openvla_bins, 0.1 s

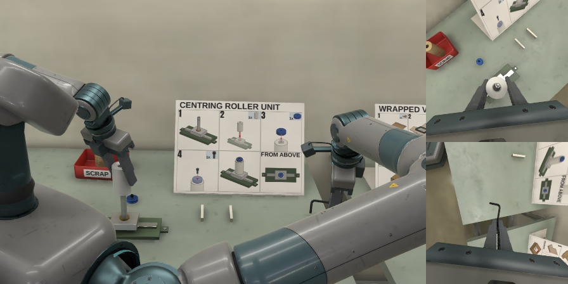R 300 148 1155, 5 68 73, 20 -73 66, 4. L -240 94 1255, 16 72 68, 84 26 -48, 48. Base. Camera 1625, 3 -90 -43

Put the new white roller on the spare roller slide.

128 128 128 128 128 128 0 128 137 132 128 128 128 74 128 128 128
